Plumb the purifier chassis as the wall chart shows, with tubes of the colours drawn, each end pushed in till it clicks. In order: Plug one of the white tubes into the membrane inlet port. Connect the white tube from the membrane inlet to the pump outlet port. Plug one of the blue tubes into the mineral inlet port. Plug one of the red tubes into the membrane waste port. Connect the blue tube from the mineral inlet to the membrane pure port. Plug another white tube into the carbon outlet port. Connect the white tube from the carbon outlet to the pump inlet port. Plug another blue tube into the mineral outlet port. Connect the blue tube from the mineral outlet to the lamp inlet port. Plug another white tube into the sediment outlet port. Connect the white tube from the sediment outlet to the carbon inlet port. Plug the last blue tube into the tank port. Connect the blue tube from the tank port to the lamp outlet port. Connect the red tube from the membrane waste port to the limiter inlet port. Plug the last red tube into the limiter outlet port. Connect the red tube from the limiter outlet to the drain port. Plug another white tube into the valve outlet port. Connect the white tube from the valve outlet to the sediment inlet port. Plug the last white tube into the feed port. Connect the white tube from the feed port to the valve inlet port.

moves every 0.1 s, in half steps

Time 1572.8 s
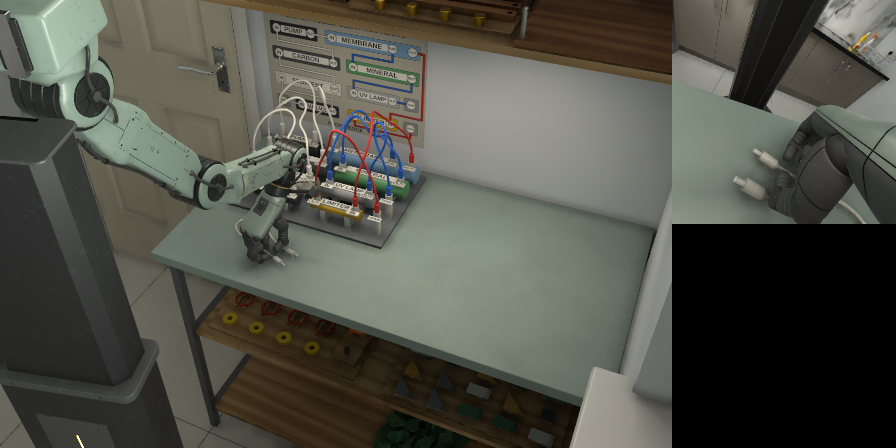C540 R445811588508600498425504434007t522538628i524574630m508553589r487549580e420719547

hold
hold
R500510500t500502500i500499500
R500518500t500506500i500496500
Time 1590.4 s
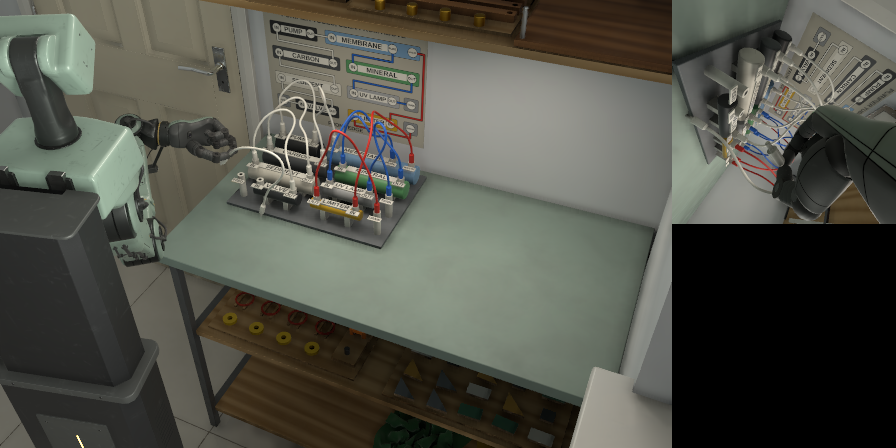C540 R423766633578514439562503579000t522547630i525564630m508555575r487552566e376772562

R518546523494500498500t502514492i502489494
R519540530496500499500t502516490i502487492
R519528536496498499500t502514492i502489494
R517518537t502516490i502487492m500499501
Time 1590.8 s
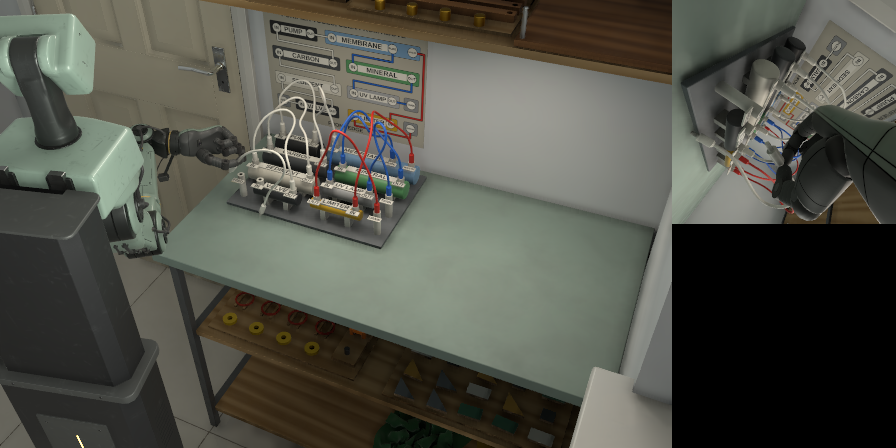C540 R427774640578510438562505578000t523547630i527564630m508555575r487552566e378768567

R514512534t502519488i501485490
R510508531t503521486i502483489r500499501
R509506524t503523484i503481487
R506504515t504522485i504481488
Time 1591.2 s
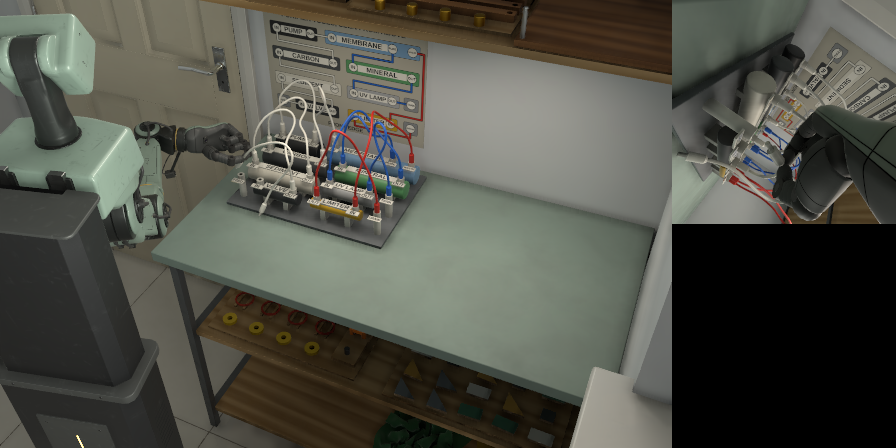C540 R430776646578510438562505578000t522548630i525564630m508554575r487552567e379762573

R504502508t503520487i503483490
Rt503516490i503487493m500501499r499501499
Rt502513493i502490495
hold
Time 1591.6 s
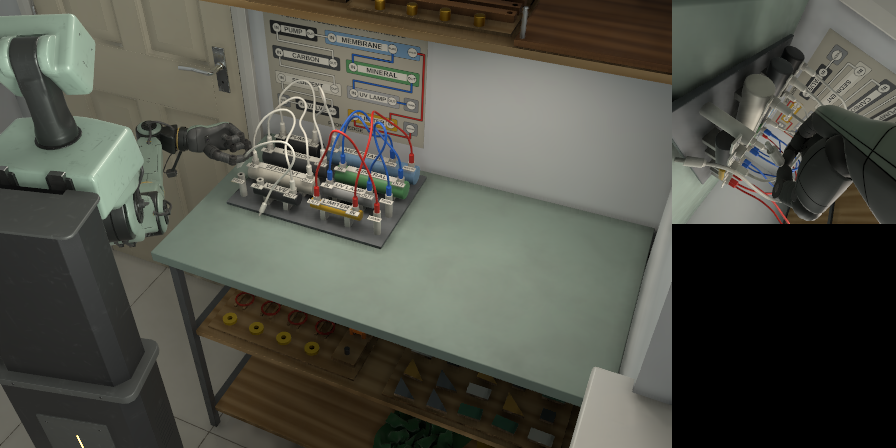C540 R430777647578510438561506579000t522547630i525564630m508555575r486552567e379761574

hold
Rm500499501
Rr501499501
R503502497498500495500
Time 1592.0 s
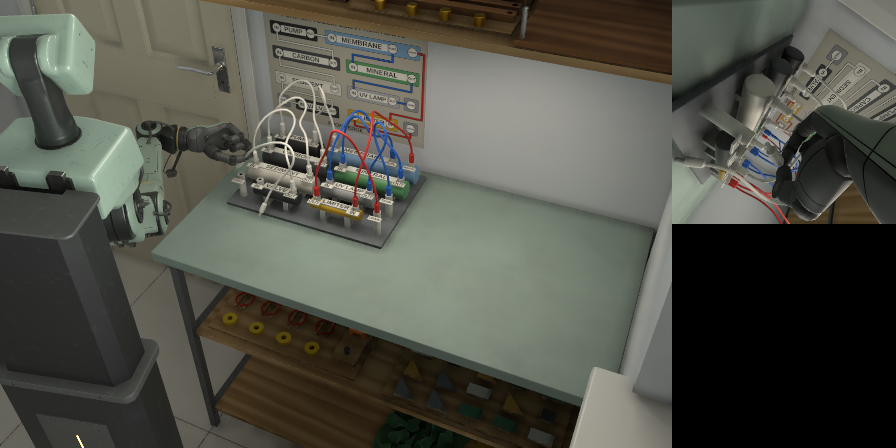C540 R430777647578510438561505579000t523547630i526564630m508554575r486552567e379761574

R506504494492498491500
R506508496492498491500
R500512500494498492500
R497512501496500494500
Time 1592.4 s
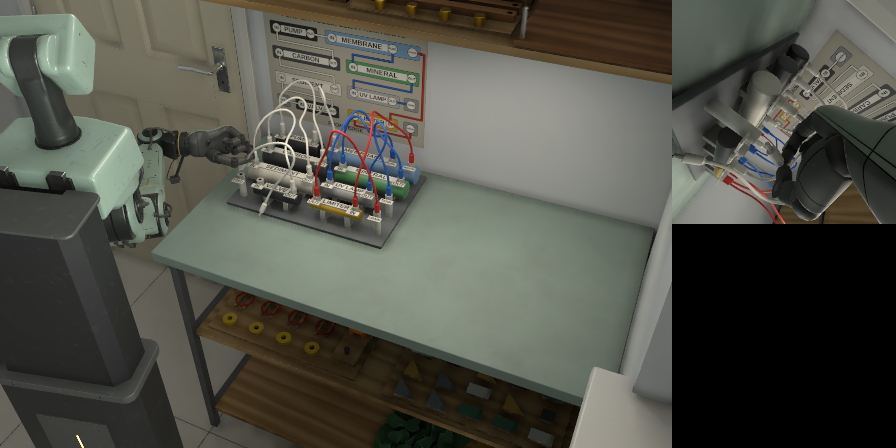C540 R431778647579503439561505579000t523547630i526564630m508554575r487551567e379762573

R499508502
R500506500
R501504498
R503504499
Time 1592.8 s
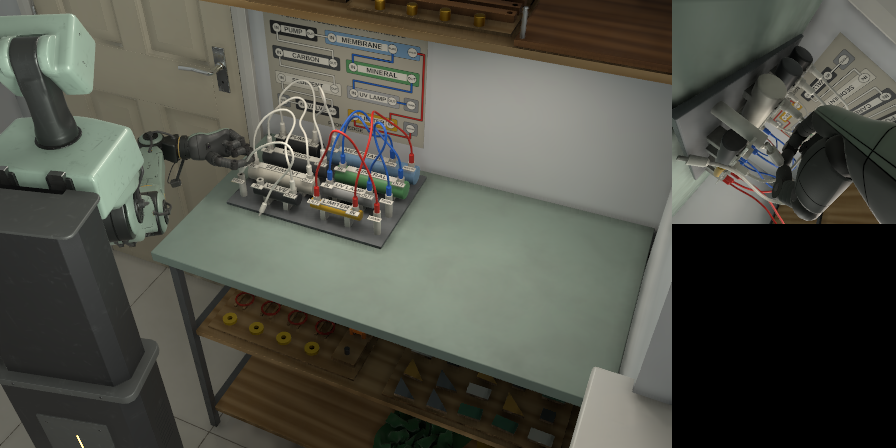C540 R431779647579501439561505579000t523547630i526564630m508554575r487551567e379761574

R504504499
R505502498
R505502498
R505502498
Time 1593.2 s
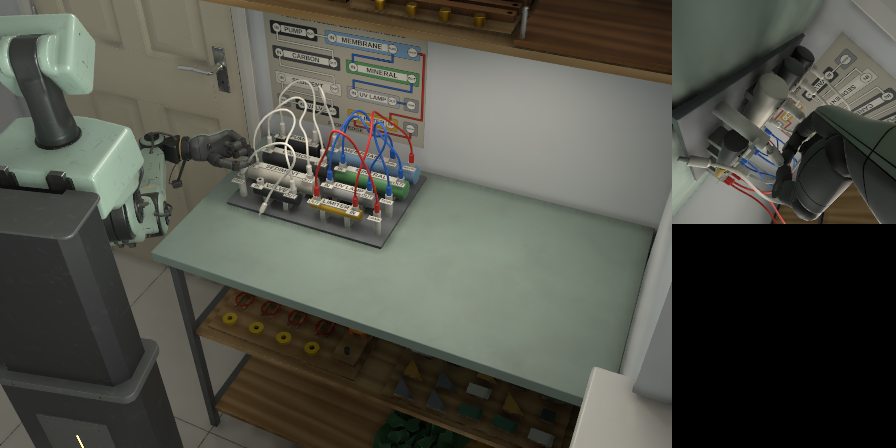C540 R432780646579501439561505579000t523547630i526564630m508554575r487551567e379762573

R503504499
hold
R500502500
hold
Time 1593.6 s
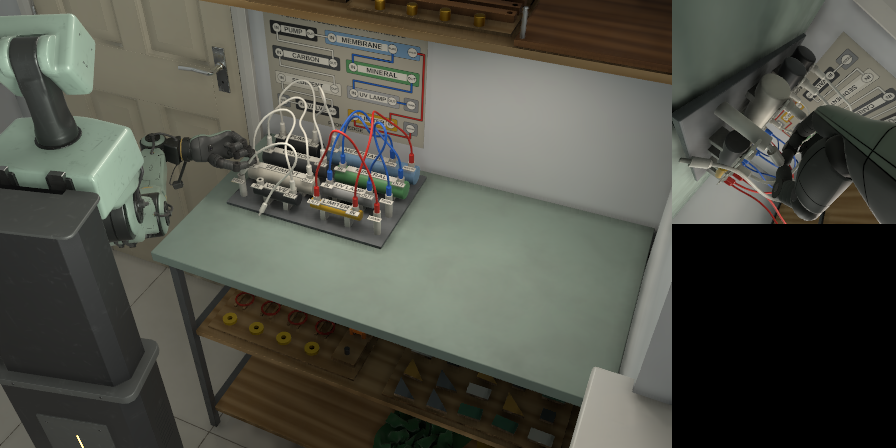C540 R432781646579501439561505579000t523547630i526564630m508554575r487551567e379762573

hold
R495498502504500501500
R490496505505500504500
R488494504507502504500t502515491i501488493
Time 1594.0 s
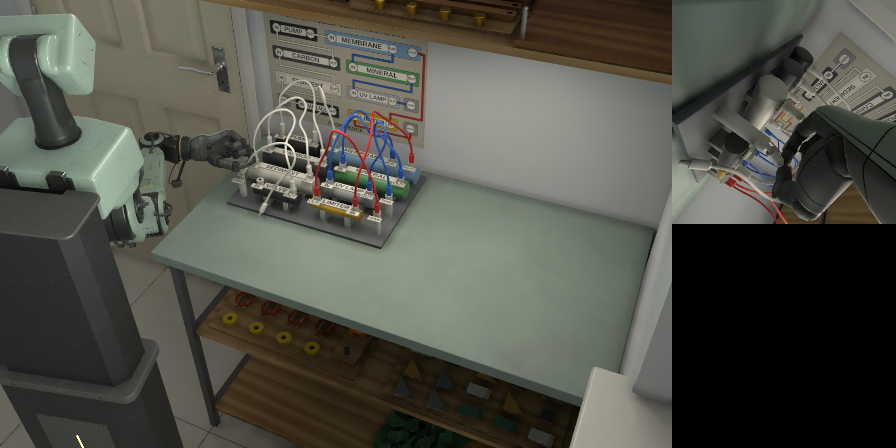C540 R431781647579504439561504579000t522547630i526564630m508554575r487551567e379761573

R488494504507502504500t502513492i501489494
R487496506507500504500
R487498508508500507500
R485500507508502507500t501516490i499488492
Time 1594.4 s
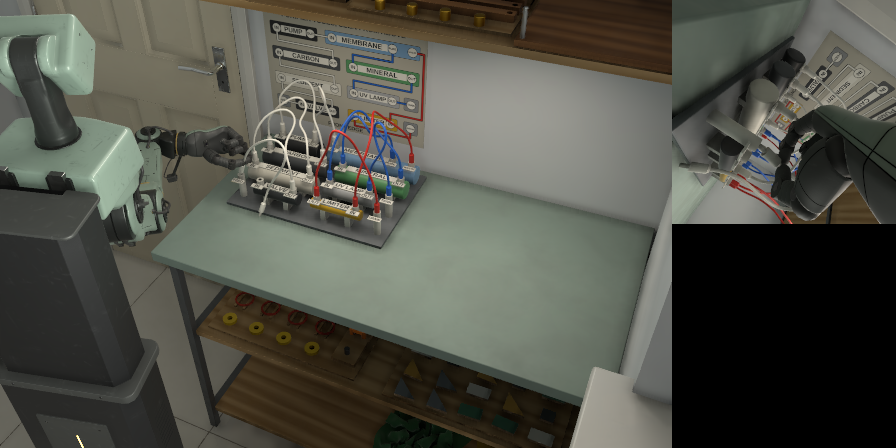C540 R429779648578510439562502579000t524547630i530564630m508554575r487551567e378760574

R485504507507502504500t501518488i498486491
R485506507505500504500t502520487i501483489
R487504506506500506500t504522485i504481488
R493504502511502512500t504525483i504479486
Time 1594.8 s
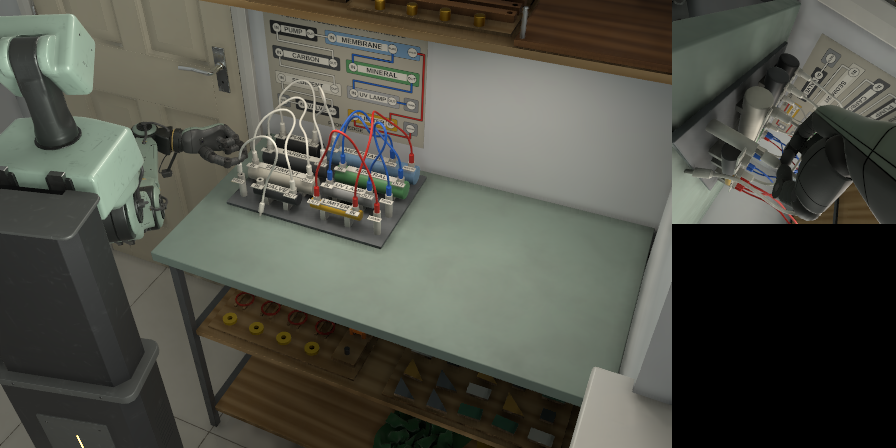C540 R426779649577517439562500578000t522547630i525564630m508554575r487551567e377758576

R497504501513500517500t505526482i505478485
R500504500514500520500
R500506500514500520500
R500508500515500518500
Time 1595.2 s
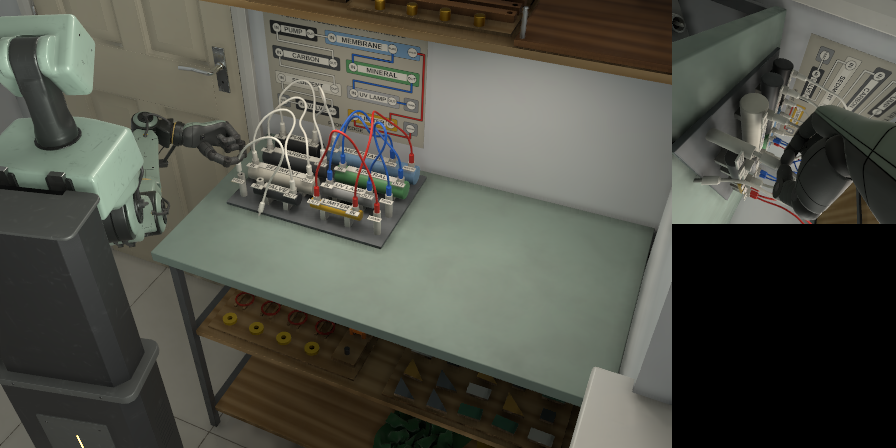C540 R426780649574534441562500578000t522548630i525564630m508554575r487551567e378761573

R500508500513500517500
R500508500509500511500
hold
hold
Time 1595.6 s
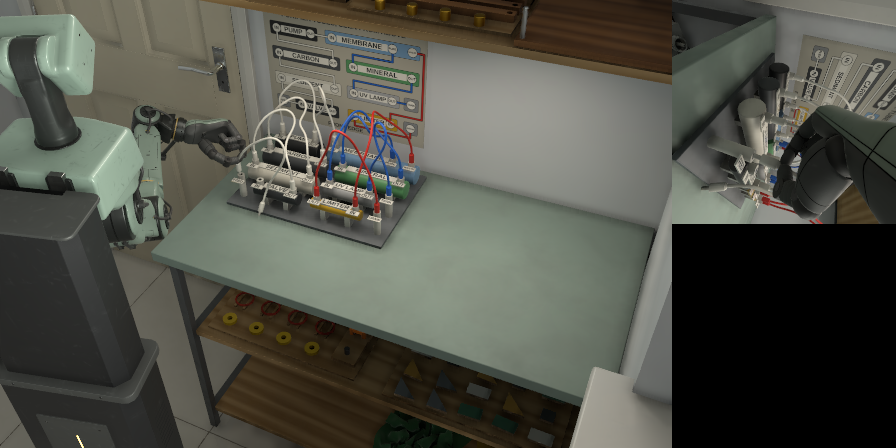C540 R426780649571544444562499578000t522548630i525564630m508554575r487551567e379763572

hold
hold
hold
hold
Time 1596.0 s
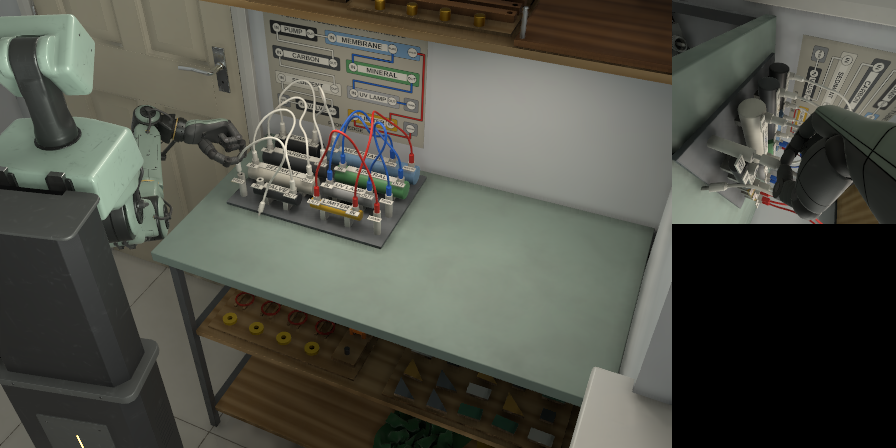C540 R426780649571544444562499578000t522548630i525564630m508554575r487551567e379763572

R499502502
R500496500499500504500
R504494501499496510500
R509492499499492516500t504524484i504480486
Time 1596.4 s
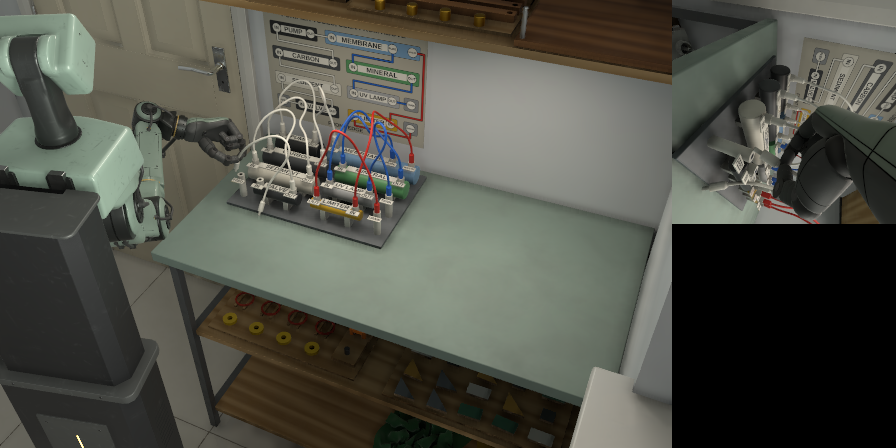C540 R426779649569547445560503580000t522548630i525564630m508554575r487551567e380763572

R511494498499490523500t504520487i504483489r500501499
R511496498499490527500t504522486i504481488
R511498499499490527500t504524484i504479486
R508500501500490523500t505525483i505478485r500500501
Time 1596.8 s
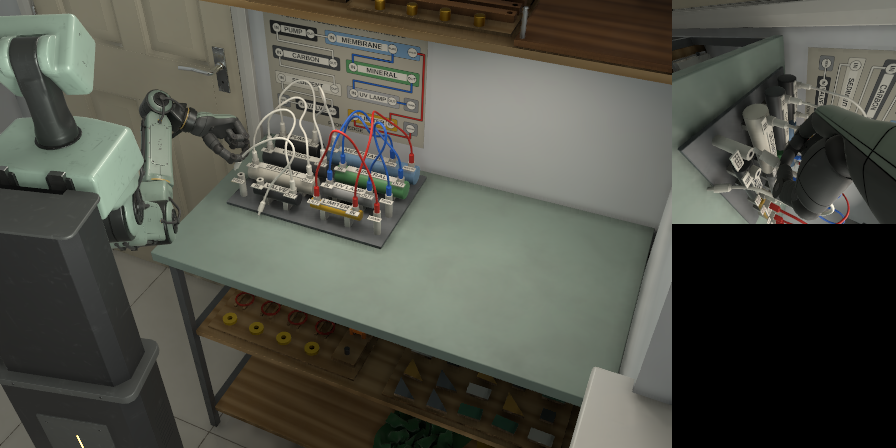C540 R428779649563559450552515584000t522548630i525564630m508554575r487552566e384765571

R506500500500492517500
R505500498500496513500
R503500499
hold
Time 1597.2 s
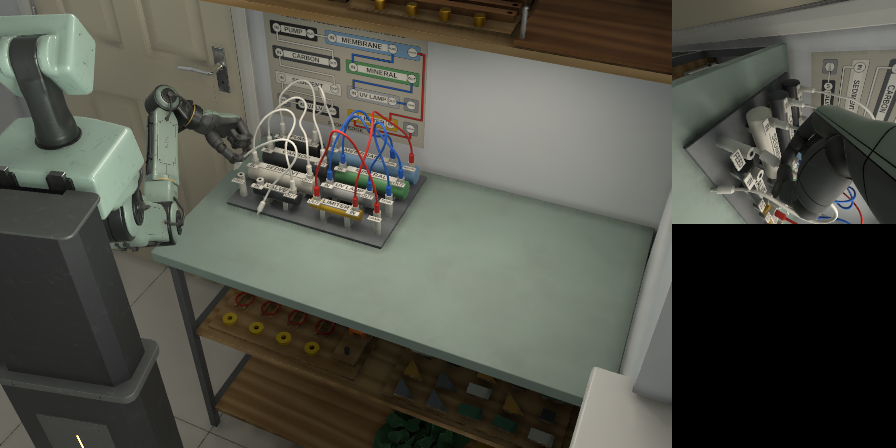C540 R429779649560564452548519586000t522548630i525564630m508554575r487552568e386766570

hold
hold
R500498500495498490500
R502498501489496482500
R499500502486496478500
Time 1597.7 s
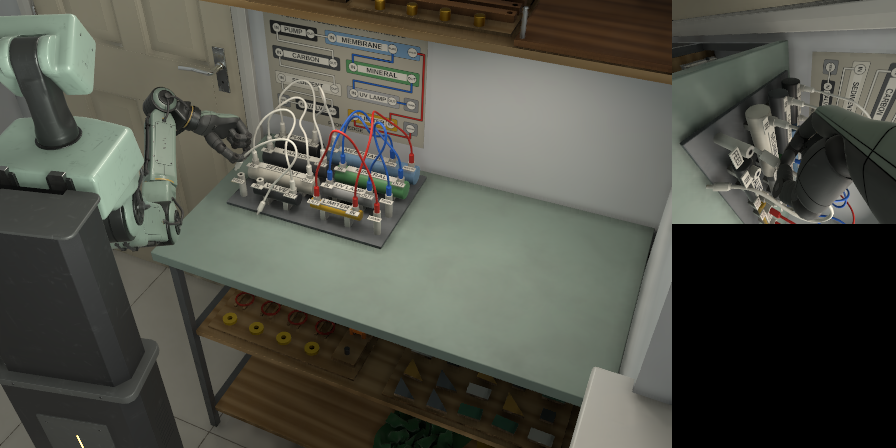C540 R429779649565558450549519585000t522548630i525564630m508554575r487552568e385765570

R499500502486496478500
R500500500489498482500
R501502498494498487500
R498504499496498492500
